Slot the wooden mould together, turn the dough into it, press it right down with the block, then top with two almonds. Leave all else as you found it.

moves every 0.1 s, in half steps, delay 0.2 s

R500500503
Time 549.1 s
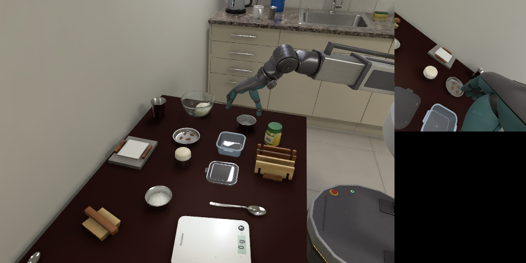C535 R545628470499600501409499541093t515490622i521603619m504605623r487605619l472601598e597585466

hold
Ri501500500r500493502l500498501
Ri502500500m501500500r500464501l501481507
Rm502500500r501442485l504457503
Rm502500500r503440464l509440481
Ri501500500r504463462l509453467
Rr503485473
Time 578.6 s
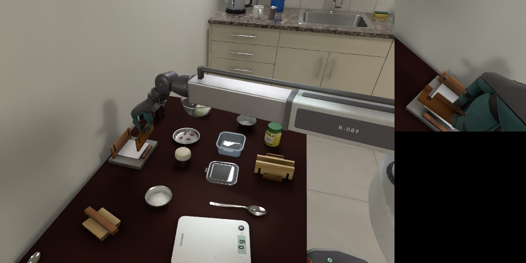C535 R452654474503600498404504528004t514538622i523557622m506557622r492529564l483531557e500603458

R501518502
hold
hold
hold
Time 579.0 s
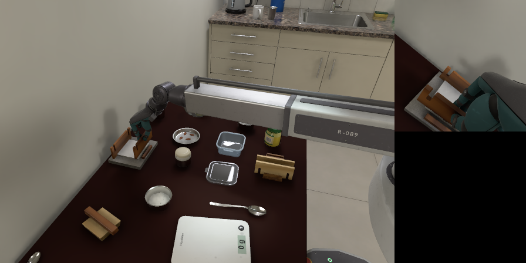C535 R450663474503600499405503530004t514538622i523557622m506557622r492529564l483531557e499610458

hold
hold
R501498502
hold
hold
R501500502
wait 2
R500508503497500500500
R499518506
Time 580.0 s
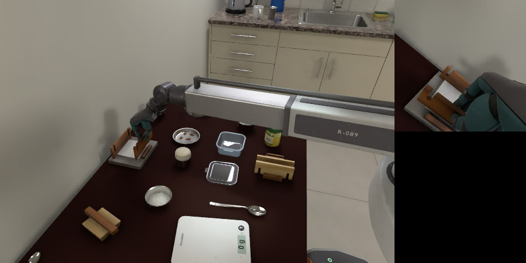C535 R451663474503600499404503529004t514538622i523557622m506557622r492529564l483531557e499610458

R499522508497502500500
R499518506497502500500
R503514500
R504514499
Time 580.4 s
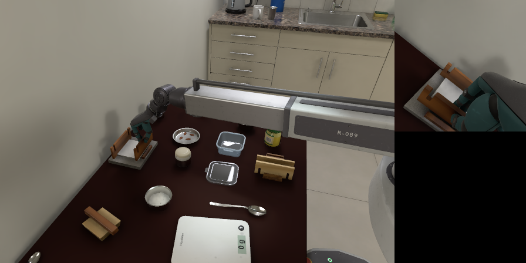C535 R450666475503600497405504530004t514538622i523557622m506557622r492529564l483531557e499613460

R503516500
R500518500
R500512500
hold
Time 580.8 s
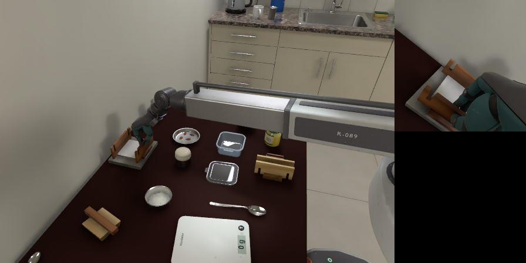C535 R451670475503600496405504530004t514538622i523557622m506557622r492529564l483531557e499616460

hold
Rt500504498i500498499m500498499
Rt500499500i500499500m500499500r500500499
Ri500501500m500501500r500500499
